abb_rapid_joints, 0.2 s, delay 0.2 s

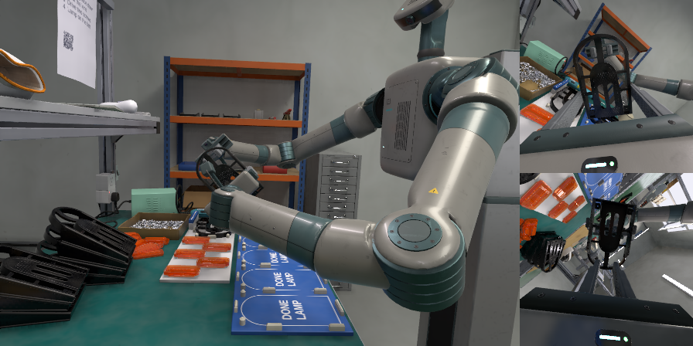R joints 54 39 -55 87 -37 57 -33, 635 -47 243, -7 100 -6, -70 -1 71, 31. L joints 42 41 -56 100 142 -43 -40, 567 16 175, 0 -100 0, -70 0 71, 111. Torso joints 653. Base. Camera 531 885 328, -4 -99 -13, -100 3 4
T_ROB_R: MoveAbsJ [54.2,38.7,-55.0,87.1,-37.3,57.1,-32.9], vmax, fine, tool0;
T_ROB_R: g_MoveTo 30.8;
T_ROB_L: MoveAbsJ [42.1,41.2,-56.3,99.6,142.2,-43.3,-39.8], vmax, fine, tool0;
T_ROB_L: g_MoveTo 111.2;
Set_torso [652.6];
Set_base [0.0,0.0,0.0];

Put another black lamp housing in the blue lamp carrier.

T_ROB_R: MoveAbsJ [54.7,36.2,-56.8,89.2,-40.1,51.8,-30.6], vmax, fine, tool0;
T_ROB_L: g_MoveTo 100.0;
